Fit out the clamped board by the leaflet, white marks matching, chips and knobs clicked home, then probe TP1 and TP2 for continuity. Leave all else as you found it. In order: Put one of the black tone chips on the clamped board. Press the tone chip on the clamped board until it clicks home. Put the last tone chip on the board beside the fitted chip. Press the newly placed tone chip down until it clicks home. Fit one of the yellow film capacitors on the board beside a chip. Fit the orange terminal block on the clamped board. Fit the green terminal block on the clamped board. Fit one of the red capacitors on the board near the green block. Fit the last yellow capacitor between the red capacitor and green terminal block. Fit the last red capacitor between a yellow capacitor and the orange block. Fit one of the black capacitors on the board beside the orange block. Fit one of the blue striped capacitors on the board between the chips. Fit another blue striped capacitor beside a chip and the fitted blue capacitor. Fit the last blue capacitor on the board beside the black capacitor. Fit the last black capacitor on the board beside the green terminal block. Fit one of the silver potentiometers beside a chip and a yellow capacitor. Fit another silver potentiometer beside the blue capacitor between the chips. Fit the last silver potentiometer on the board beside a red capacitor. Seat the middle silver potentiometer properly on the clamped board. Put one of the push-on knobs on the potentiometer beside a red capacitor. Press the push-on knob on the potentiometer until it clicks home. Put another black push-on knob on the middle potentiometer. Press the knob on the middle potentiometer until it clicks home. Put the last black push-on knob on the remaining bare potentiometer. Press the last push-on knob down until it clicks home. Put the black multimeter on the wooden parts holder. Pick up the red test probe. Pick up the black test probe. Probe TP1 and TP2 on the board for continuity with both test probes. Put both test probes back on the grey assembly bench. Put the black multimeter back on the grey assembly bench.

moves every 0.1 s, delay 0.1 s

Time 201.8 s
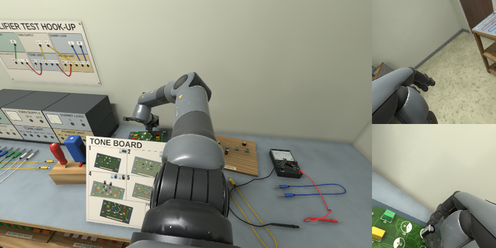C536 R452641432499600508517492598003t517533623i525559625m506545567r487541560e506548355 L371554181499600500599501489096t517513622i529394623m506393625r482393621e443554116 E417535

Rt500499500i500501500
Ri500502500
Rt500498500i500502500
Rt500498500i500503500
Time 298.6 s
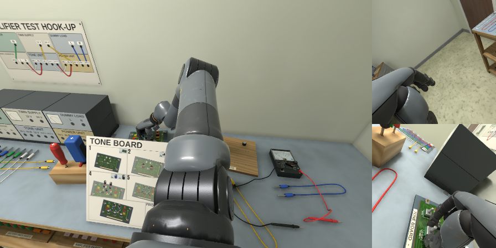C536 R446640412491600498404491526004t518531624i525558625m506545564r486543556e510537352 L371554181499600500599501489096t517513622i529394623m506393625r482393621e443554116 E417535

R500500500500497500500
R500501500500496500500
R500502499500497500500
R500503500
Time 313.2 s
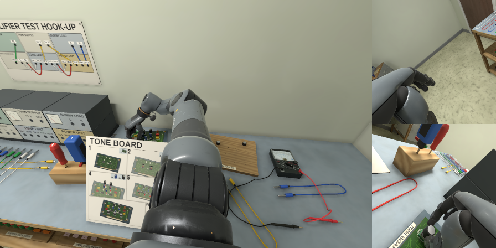C536 R434637411497600497404496473008t516530624i525563625m506545563r486543556e504561355 L371554181499600500599501489096t517513622i529394623m506393625r482393621e443554116 E417535

Rt500496500i500504500
Rt500497500
Ri500502500m500499505r500498504
Rt501499500m500500506r500499505
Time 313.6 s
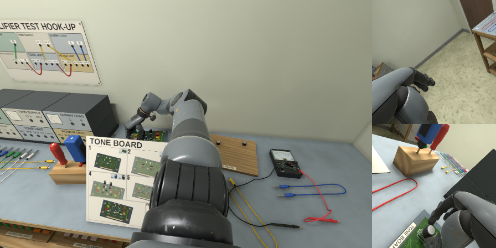C536 R434637411497600497404496473013t516527624i525567625m506545563r486543556e504561355 L371554181499600500599501489096t517513622i529394623m506393625r482393621e443554116 E417535

Rm500500506r500497507
Rm500500506r500498507
R500499500m500500505r500499505
R500494500m500499504r500500503
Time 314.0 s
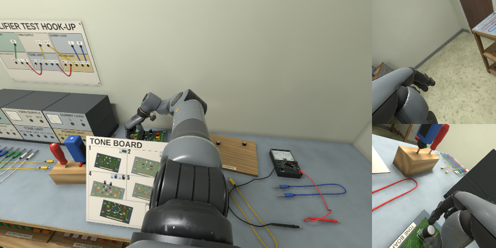C536 R434637411497600497404496473013t517526623i525567625m506544571r487540564e504561355 L371554181499600500599501489096t517513622i529394623m506393625r482393621e443554116 E417535

R500490500
R504490502m500500501r500500501
R508492503m500500501
R512495506
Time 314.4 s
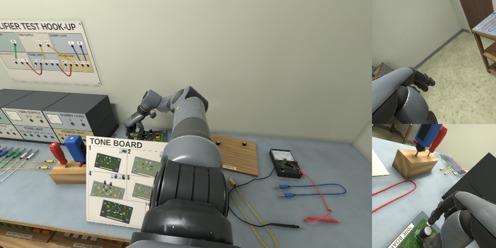C536 R436634411497600497404497472013t517526623i525567625m506544574r487540566e505558355 L371554181499600500599501489096t517513622i529394623m506393625r482393621e443554116 E417535

R513500507
R509504504
R504506502
R501506500
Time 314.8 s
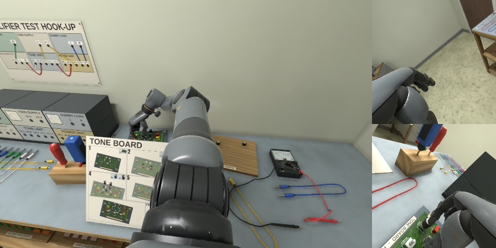C536 R440634414497600497404496472013t517526623i525567625m506544575r487540567e506558355 L371554181499600500599501489096t517513622i529394623m506393625r482393621e443554116 E417535

R500509500
R500512500
R501514500
Ri500502501
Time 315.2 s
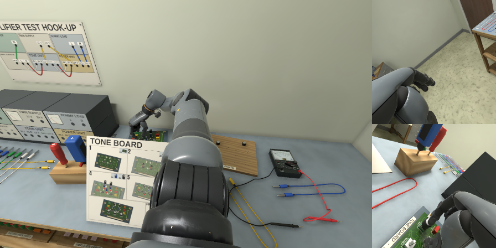C536 R439634414496600497404495473012t517526623i525565624m506544575r487540567e505560356 L371554181499600501599501489096t517513622i529394623m506393625r482393621e442554117 E417535

hold
Ri500503502
Ri500504502
hold
R502513501i500505501
R502511501t500498500i501507501
R502502501i501508501
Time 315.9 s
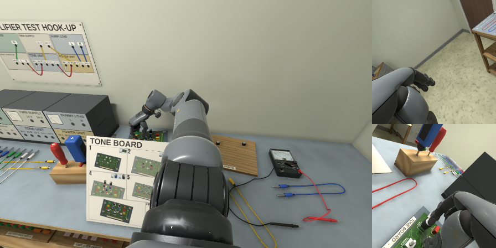C536 R439634414495600496404494473012t517526624i525565624m506544575r487540567e505561356 L371554181499600501599501489096t517513622i529394623m506393625r482393621e442554117 E417535

R505491500
R517479498i500506501
R531469495501501500500i500499500
R539469491500505500500i500496499
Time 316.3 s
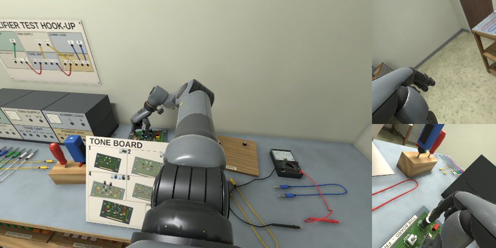C536 R445629413497600497404496473018t517524623i526573626m506544575r487540567e509553354 L371554181500600500599500489096t517513622i529394623m506393625r482393621e443554115 E417535

R542475491499510500500
R545481494499514500500
R548483496500515500500i500499500
R552484497500516500500
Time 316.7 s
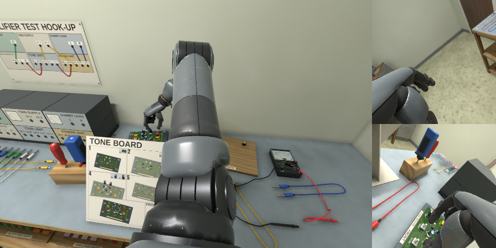C536 R463618411496600497401496488016t517524623i526569625m506544575r487540567e506526348 L371554181499600500599501489096t517513622i529394623m506393625r482393621e443554116 E417535

R554486496500516500500
R554490496500515500500
R553493496500515500500
R552497497499515500500
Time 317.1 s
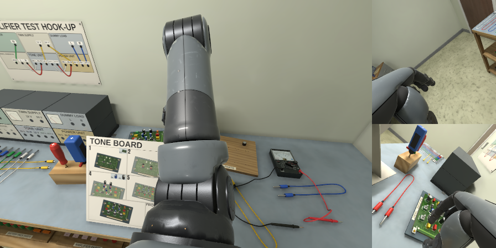C536 R486613409495600499401495512016t517524624i525569625m506544575r487540567e503514342 L371554181499600500599501489096t517513622i529394623m506393625r482393621e442554116 E417535

R552500498499515500500
R552502498500515500500
R553504498500516500500
R553506498500516500500
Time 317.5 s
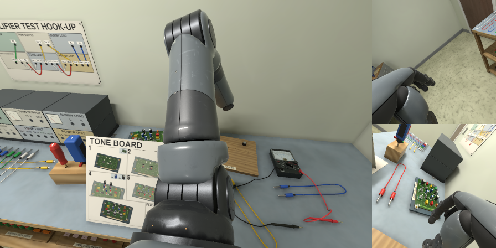C536 R509613409494600500406494534016t517524624i525569625m506544575r487540567e505513341 L371554181499600500599501489096t517513622i529394623m506393625r482393621e443554116 E417535

R552508499500515500500
R551511499500515499500
R551513500500515499500
R551514500500515500500
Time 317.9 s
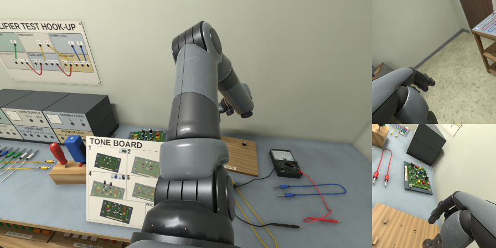C536 R532617409494600501417495555016t517524624i525569625m506544575r487540567e509518344 L371554181499600500599501489096t517513622i529394623m506393625r482393621e443554116 E417535

R551515500500516500500
R550516501501516500500
R549517501501515499500
R548519501501515499500
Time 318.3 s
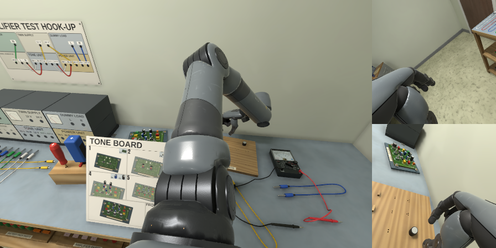C536 R554624409494600503432494573016t517524624i525569625m506544575r487540567e515529349 L371554181499600500599501489096t517513622i529394623m506393625r482393621e443554116 E417535

R548520501501515500500
R547519501500515500500
R543518502500514500500
R530519502501510499500
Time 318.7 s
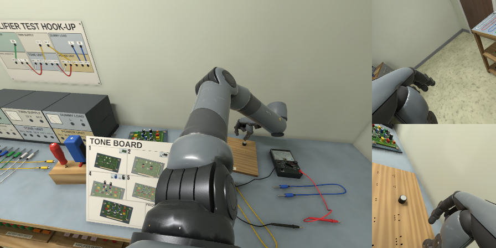C536 R574632410494600503450494586016t517524624i525569625m506544575r487540567e523544352 L371554181499600500599501489096t517513622i529394623m506393625r482393621e443554116 E417535

R514520500501505499500
R503514500
hold
hold
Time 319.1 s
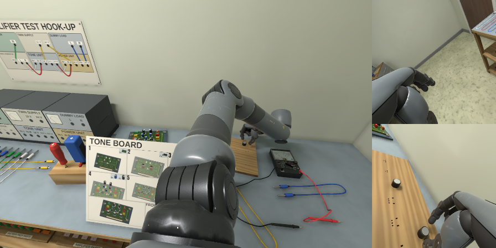C536 R580638410495600504456494589016t517524624i525569625m506544575r487540567e528552351 L371554181499600500599501489096t517513622i529394623m506393625r482393621e443554116 E417535

R500500500
hold
R499505501
R497511502
R497512501
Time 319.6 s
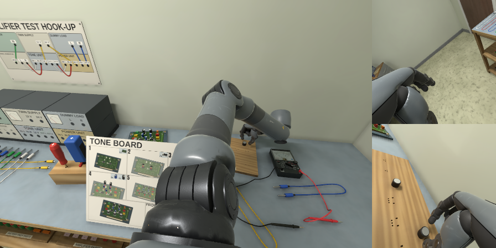C536 R580639410495600505456494589016t517524624i525569625m506544575r487540567e528553351 L371554181499600500599501489096t517513622i529394623m506393625r482393621e443554116 E417535

R498509501
R499506500
hold
hold
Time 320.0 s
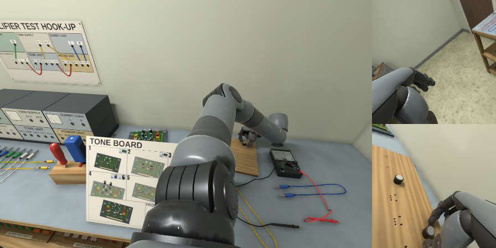C536 R579643411495600505456494589015t517524623i525569625m506544575r487540567e528555351 L371554181499600500599501489096t517513622i529394623m506393625r482393621e443554116 E417535

hold
Rt500501500i500499500
Rt500504500i499496500
hold
Rt500504500i499495500
Rt500504500i499495500
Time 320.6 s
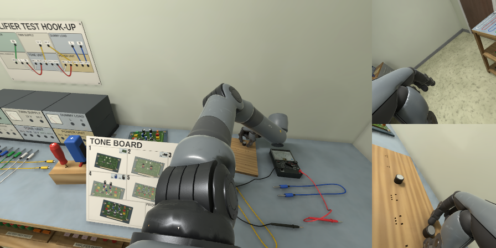C536 R579643411495600504456494589012t516527623i525566625m506544575r487540567e528555352 L371554181499600500599501489096t517513622i529394623m506393625r482393621e443554116 E417535

Rt500504500i499495500
Rt500504500i499495500
Rt501502499i500498499
Rt501506498i500495498m500500498r500500499
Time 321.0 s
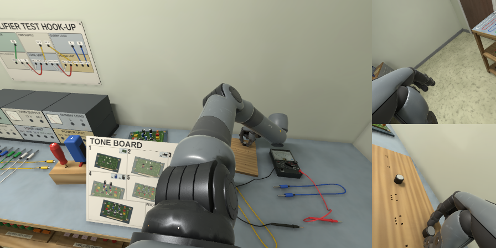C536 R579643411495600504456494589007t516529624i525561625m506544575r487540567e528555352 L371554181499600500599501489096t517513622i529394623m506393625r482393621e443554116 E417535

Rt501510497i499491496m500500497r500500497
Rt501511498
Ri499491497m500500497r500500497
Rm500500497r500500497
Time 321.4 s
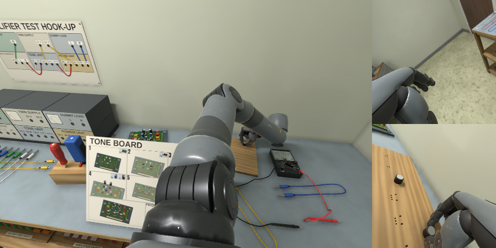C536 R579643411495600504456494589006t516530623i525560624m506544572r487540564e528555351 L371554181499600500599501489096t517513622i529394623m506393625r482393621e443554116 E417535

Rt503509497m500500497r500500497
Rm500500497r500500497
hold
R501497500t503509498m500500497r500501497
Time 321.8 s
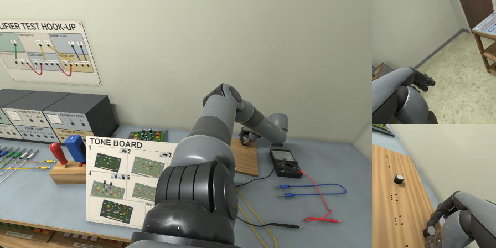C536 R579643411495600505456494590005t515530623i525560624m506544569r487540561e528555351 L371554181499600500599501489096t517513622i529394623m506393625r482393621e443554116 E417535

R500492500
R499483500m500500497r500501498
R497476500
R482477500500495500500m500501498r500501499
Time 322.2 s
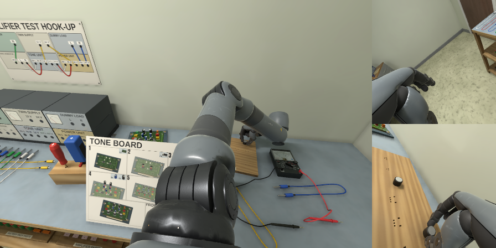C536 R579640411495600505456494589005t516530623i525560624m506544566r487541558e527552351 L371554181499600500599501489096t517513622i529394623m506393625r482393621e443554116 E417535

R464482501500489500500
R451487502500485500500
R447490501499483500500
R445493501499483500500
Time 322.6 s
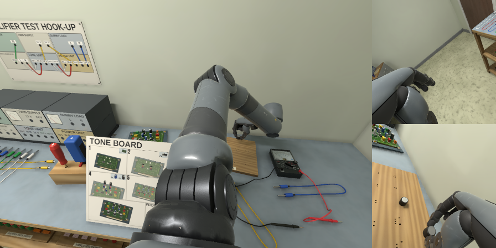C536 R566632411495600505444493583006t516530623i525560624m506545564r487542557e521541352 L371554181499600500599501489096t517513622i529394623m506393625r482393621e443554116 E417535

R445494501499483500500
R445494501499483501500
R445494501500483501500
R445495502500483500500
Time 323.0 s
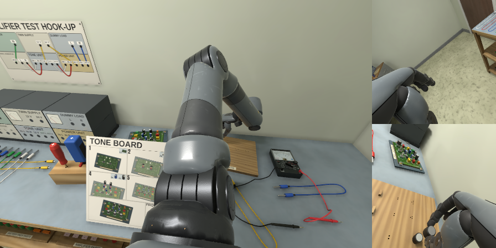C536 R542629411495600502425494566006t516530623i525560624m506545564r487542557e514529349 L371554181499600500599501489096t517513622i529394623m506393625r482393621e443554116 E417535

R445496501499483500500
R445497501499484500500
R446498501500484500500
R445498502500483501500
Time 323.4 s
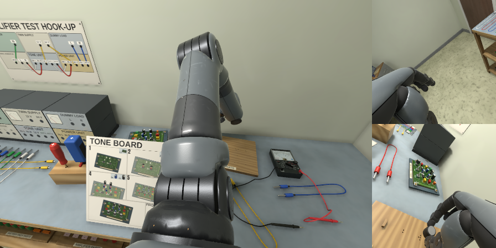C536 R518627411495600501411495545006t516530623i525560624m506545564r487542557e510522346 L371554181499600500599501489096t517513622i529394623m506393625r482393621e443554116 E417535

R445499502500483501500
R445500502500484500500
R445501501500484500500
R446502501500484500500
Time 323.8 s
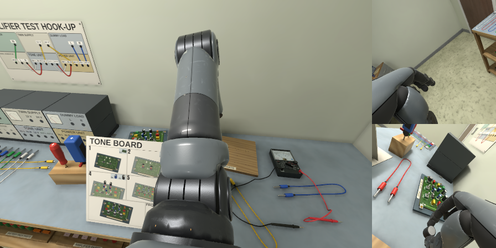C536 R494627411495600499402495522006t516530623i525560624m506545564r486542557e509521346 L371554181499600500599501489096t517513622i529394623m506393625r482393621e443554116 E417535

R445502501500484500500
R445503502500484500500
R444504502500483501500
R446506501500484501500
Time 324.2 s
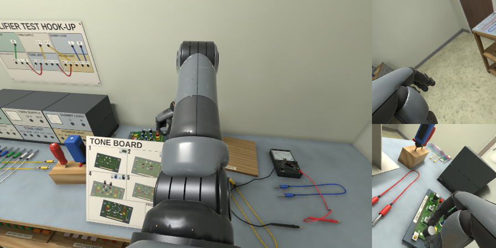C536 R470628411496600498400496497006t516530623i525560624m506545564r487542557e509527349 L371554181499600500599501489096t517513622i529394623m506393625r482393621e443554116 E417535

R450506501500485501500
R462506501500489500500
R475508500500493500500
R487506500500496500500
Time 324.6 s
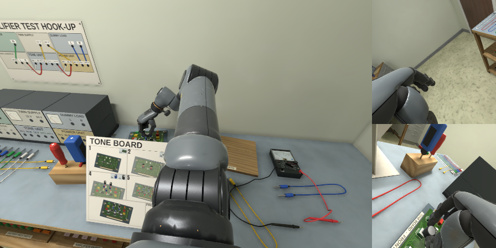C536 R449630411496600497403495476006t516530623i525560624m506545564r486542557e510544353 L371554181499600500599501489096t517513622i529394623m506393625r482393621e443554115 E417535

hold
hold
R501500499
hold
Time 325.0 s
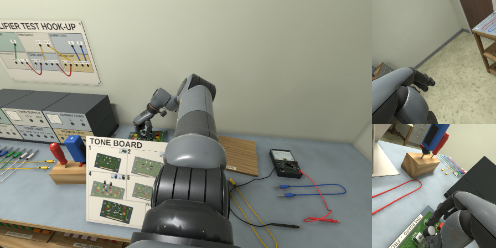C536 R446632412496600497404495472006t516530623i525560624m506545564r487542557e510549354 L371554181499600500599501489096t517513622i529394623m506393625r482393621e443554116 E417535

hold
R499502500
R498505499501500500500
R499507498t504509498i499491497m500500499r500501499
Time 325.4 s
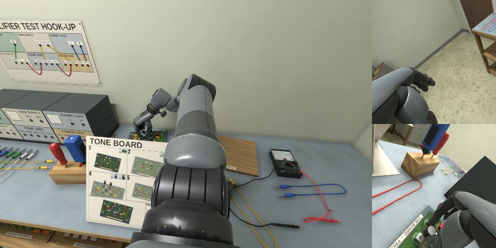C536 R446632411496600497404495472006t516530623i525560624m506545564r487542557e510549354 L371554181499600500599501489096t517513622i529394623m506393625r482393621e443554116 E417535

R500507499
R500505499
R500503500
R500503500
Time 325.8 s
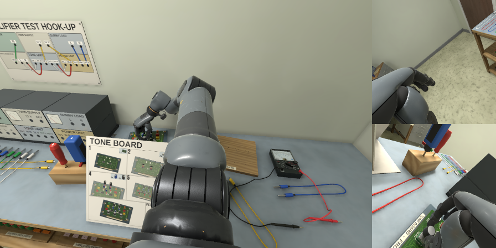C536 R446635411496600497404495472006t517530623i525560624m506545563r486543556e509550355 L371554181499600500599501489096t517513622i529394623m506393625r482393621e443554116 E417535

R500505500
R500506500
R500508500
hold
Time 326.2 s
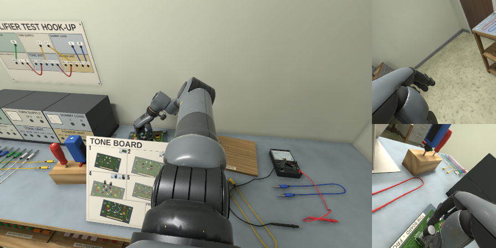C536 R445636412496600498404495473006t517530623i525560624m506545563r486543556e509551355 L371554181499600500599501489096t517513622i529394623m506393625r482393621e443554116 E417535

hold
hold
R501502500
R501499500
